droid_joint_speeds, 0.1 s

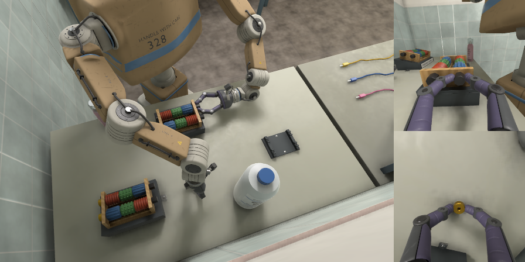R joints 89 21 -114 51 -69 13 138, 498 -307 15, 0 0 -100, 97 -25 0, 18, tips 0 -18 146, 0 17 146. L joints 56 9 -91 51 -45 67 105, 287 -49 75, -50 -87 0, -87 50 0, 16, tips 0 17 146, 0 -16 146. Torso joints 538. Base. Camera 628 -444 882, -30 33 -90, 75 66 0

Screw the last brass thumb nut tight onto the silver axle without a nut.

[0.04, 0.03, 0.02, 0.05, -0.04, -0.01, 0.01, 0.97, 0.000, 0.000, 0.000, 0.000, 0.000, 0.000, 0.00, 0.00, 0.00, 0.00, 0.00, 0.00, 0.00, 0.99, 0.000, 0.000, 0.000, 0.000, 0.000, 0.000, 0.000, 0.000, 0.000, 0.00]
